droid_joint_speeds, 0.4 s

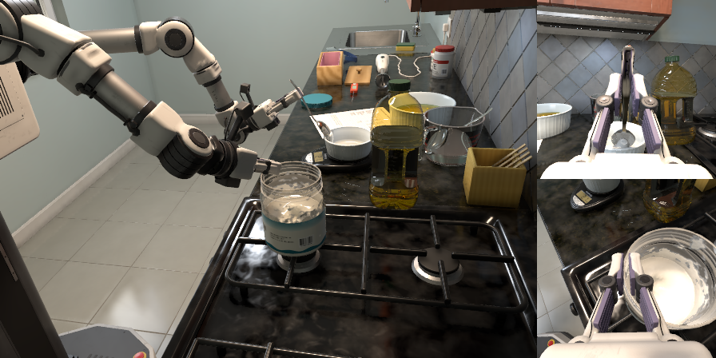R joints 114 -14 71 102 -44 51, 748 37 180, 44 75 -50, 86 -50 0, 5. L joints 94 22 75 156 -103 7, 734 417 203, 86 -7 51, -8 -100 0, 12. Torso joints 782. Camera 945 -687 567, -24 84 -48, 97 22 -9

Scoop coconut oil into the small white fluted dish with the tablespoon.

[0.00, 0.00, 0.00, 0.00, 0.00, 0.00, 1.00, 0.09, 0.04, 0.16, -0.06, -0.06, -0.06, 1.00, 0.000]
